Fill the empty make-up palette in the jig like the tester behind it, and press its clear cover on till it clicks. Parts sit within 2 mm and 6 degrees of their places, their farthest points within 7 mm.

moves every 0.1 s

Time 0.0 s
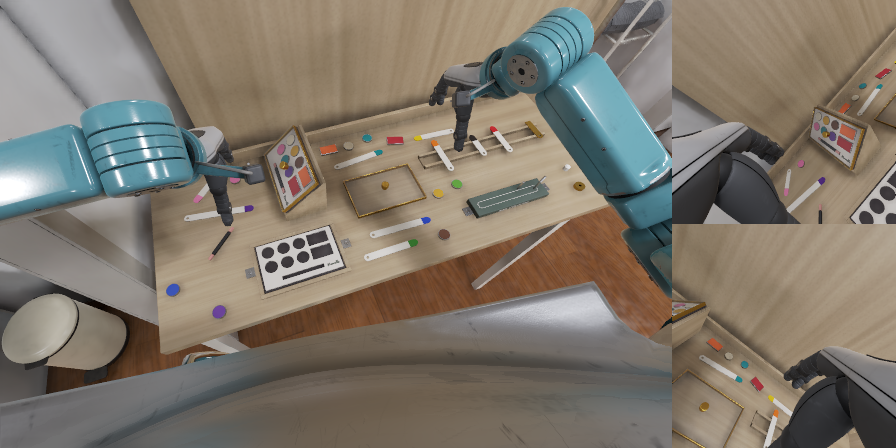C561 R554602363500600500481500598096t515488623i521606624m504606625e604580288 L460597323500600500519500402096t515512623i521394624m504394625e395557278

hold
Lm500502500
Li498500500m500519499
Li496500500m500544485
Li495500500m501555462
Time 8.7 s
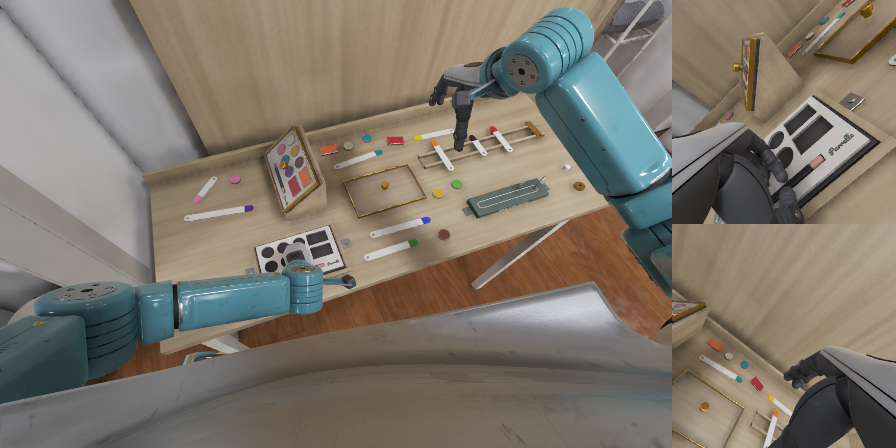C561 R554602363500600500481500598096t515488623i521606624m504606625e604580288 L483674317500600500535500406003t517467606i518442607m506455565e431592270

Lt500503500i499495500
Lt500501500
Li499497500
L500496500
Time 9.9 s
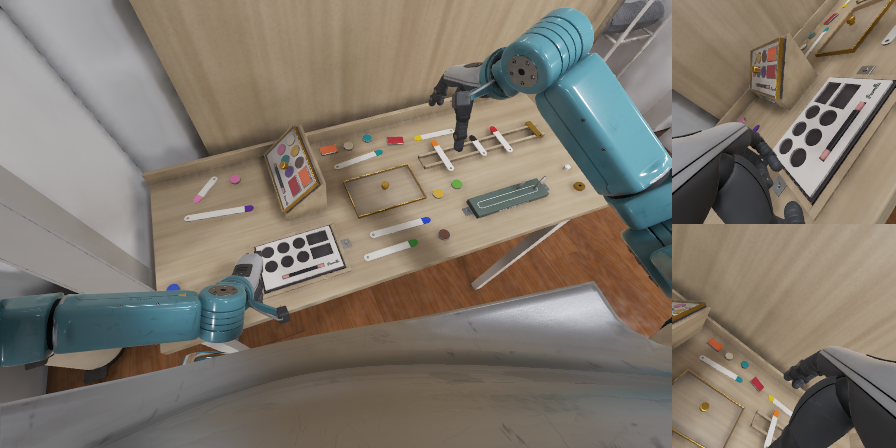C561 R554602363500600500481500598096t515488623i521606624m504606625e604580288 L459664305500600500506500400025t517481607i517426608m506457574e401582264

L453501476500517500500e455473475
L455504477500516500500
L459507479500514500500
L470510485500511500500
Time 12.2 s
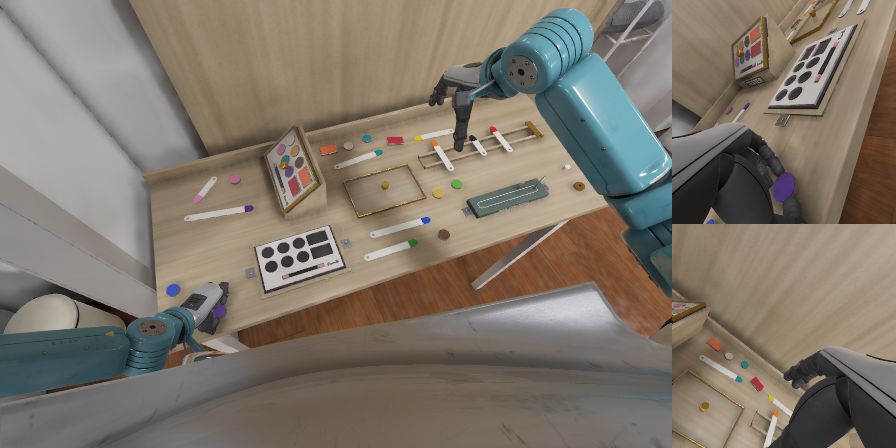C561 R554602363500600500481500598096t515488623i521606624m504606625e604580288 L438676294500600500481500402016t517476606i517434607m506457574e386576251

L500498498i501504498
L500492499m500500497
L502483502500501500500t500497499i501505499m500500497
L507477505500502500500t500499500i500504500m500500497
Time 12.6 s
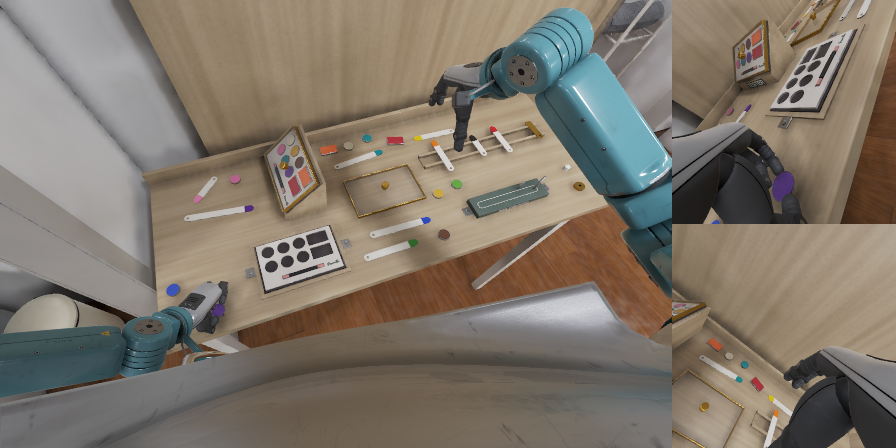C561 R554602363500600500481500598096t515488623i521606624m504606625e604580288 L438673294500600500480500402014t517474606i518434607m506457570e385574250

L518477513500505500500i500503500m500500497
L529481522500507500500e509494527
L538487528500509500500m500499498e518498536
L542494531500510500500m500499499e525501537
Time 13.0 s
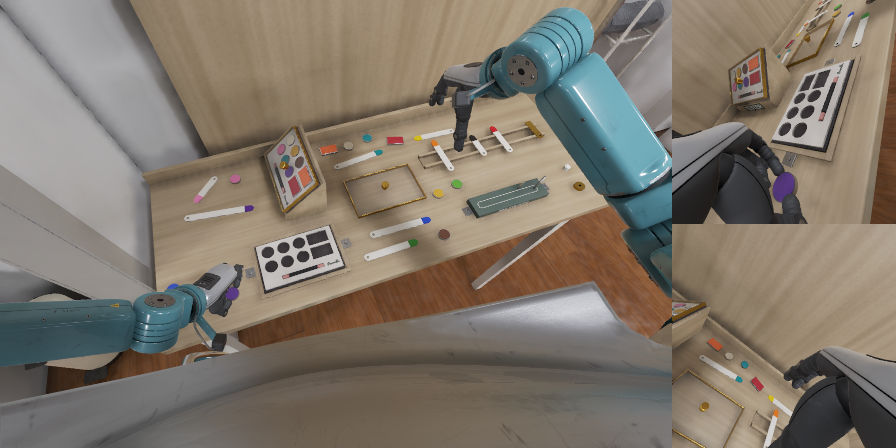C561 R554602363500600500481500598096t515488623i521606624m504606625e604580288 L449665302500600500471500404014t517474606i517434608m506456567e388571260

L543498531500511500500e529503536
L543499531500511500500e532501535
L542500531500511500500e535500534
L542501532500510500500i501504498e538498532
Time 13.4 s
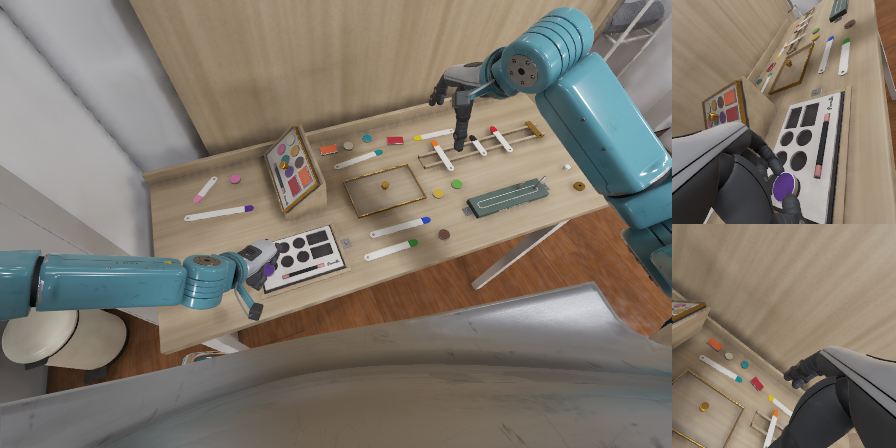C561 R554602363501600500481500598096t515488623i521606624m504606625e604580288 L465664313500600500458500409014t517474606i517434608m506456566e402572275

L540504529500510500500
L535507525500509500500t500498499i501505498m500500499
L525511518500506500500t500497499m500500498
L513514510500503499500i501506498m500499497
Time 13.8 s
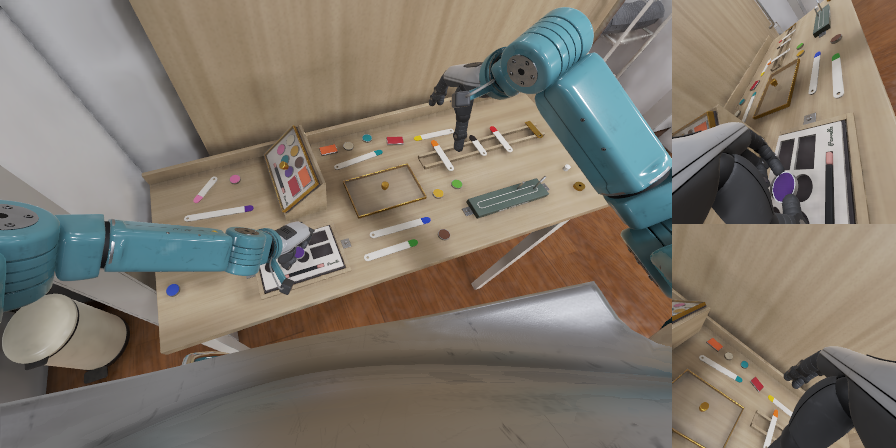C561 R554602363500600500481500598096t515488623i521606624m504606625e604580288 L482667326499600500445499416014t517474607i518434607m506456565e417572284

L505512503t500496498
Lt500498498i501505498
Lt499499499i500503499m500501501
Lt499500499m500501502
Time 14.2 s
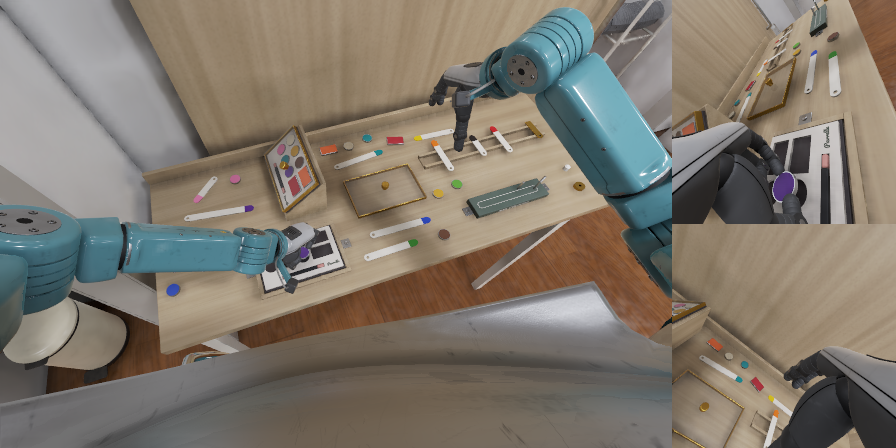C561 R554602363500600500481500598096t515488623i521606624m504606625e604580288 L483670326500600500444500417014t517474606i518434608m506455563e420574284

Lm500501503
L499503499
L499506498
L499507499
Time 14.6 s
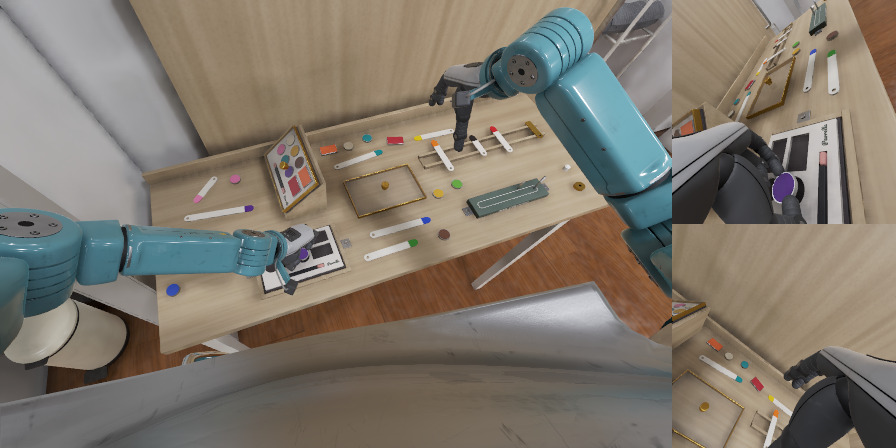C561 R554602363500600500481500598096t515488623i521606624m504606625e604580288 L483672326500600500445500417015t517475606i517434608m506456566e420575283

L499506500
L500504499i500501500
L500503500501500501500t500501500i500499500
hold
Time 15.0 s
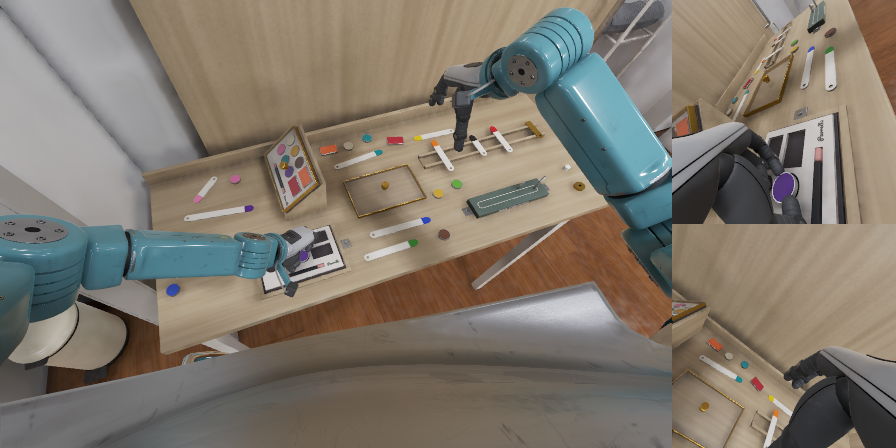C561 R554602363500600500481500598096t515488623i521606624m504606625e604580288 L483674326500600500445500417015t517475606i517434608m506456566e420577282

Lt500502500i500498500
Lt500503500i500497500
Lt499504500i499496500
Lt499502500
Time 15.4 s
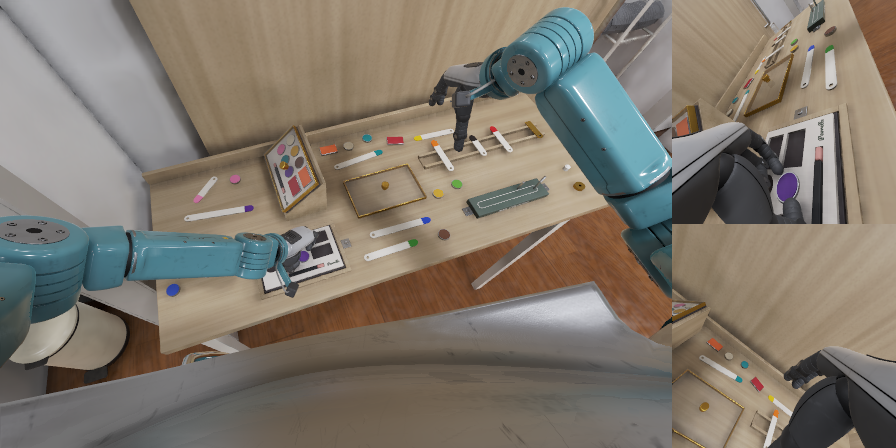C561 R554602363500600500481500598096t515488623i521606624m504606625e604580288 L483674326500600501445500417020t517478606i517431607m506456566e421577282

Lt499500500i499497500
Lt500499500
R500496502 L500496500
R499491504 L500489500i500499501
R499483507 L498477500m500500503e489481509
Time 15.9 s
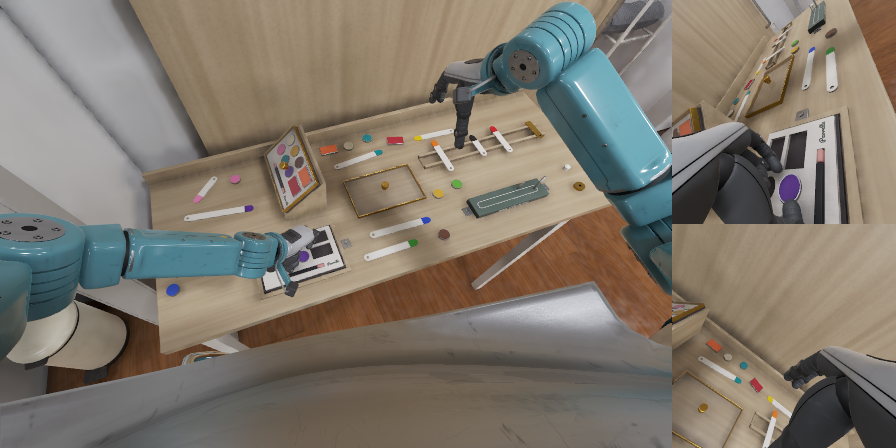C561 R554600363500600500481500598096t515488623i521606624m504606625e603580290 L483672326500600501445500417021t516478606i517428607m506456566e419576283

R499477509 L495466499499499500500t501500500m500501505
R499477510 L491455499499498500500m500500506
R498481508 L488450499500498500500
R499488505 L486446499500497500500m500500503e473461504
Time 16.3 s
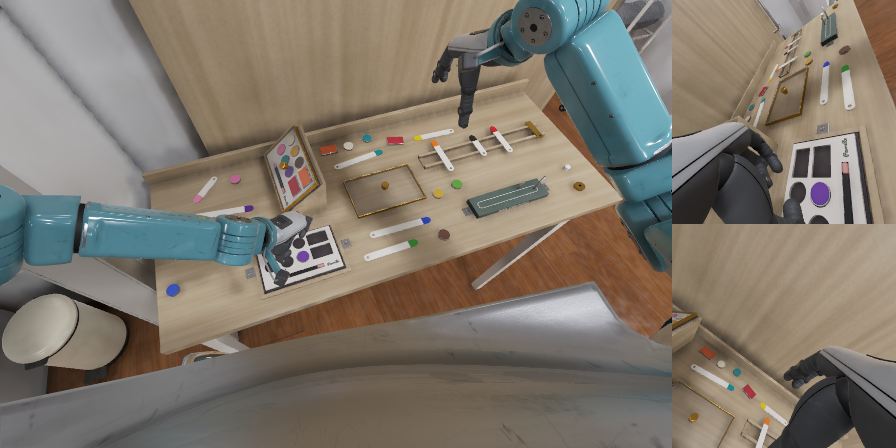C561 R553592367500600500481500598096t515488623i521606624m504606625e601576295 L480657326500600500446500416021t517478606i517428608m506457572e410563286

L485446498500497500500e475458503
L484446498499496500500e476458500
L484447498499496500500e478459497
L483446499499497500500e479457494
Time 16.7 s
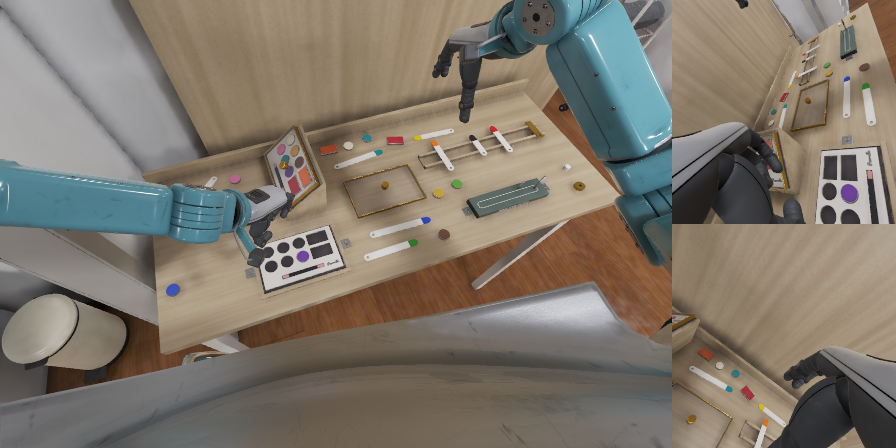C561 R553590368500600500481500598096t515488623i521606624m504606625e601576296 L473634325500600500451500413021t517478606i517428608m506457574e400546286

L483446499500497500500e481458491
L484446499500496500500e482460488
L484447498499496500500e483459486
L484449498499497500500e487462484
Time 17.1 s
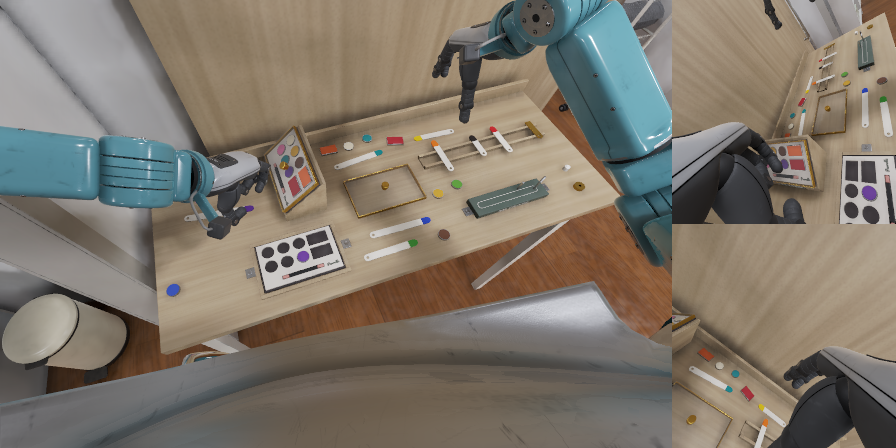C561 R553590368500600500481500598096t515488623i521606624m504606625e601576296 L466611324500600501455501411021t517478606i517428608m506457574e392529281

L485452499500497500500e489464483
L489461499500497500500
L492472499
L495485500
